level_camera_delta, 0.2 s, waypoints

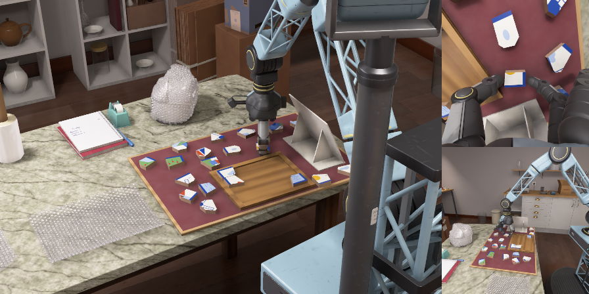R 101 1084 1756, 0 100 2, 4 -2 100, 49, tips 0 -37 176, 30 123 159, 0 35 178, -30 123 159. Base. Camera 1878, -1 53 85, 100 2 0

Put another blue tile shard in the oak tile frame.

R500502500500500500501t500499500i500502498m500500500r500502498 B500500500
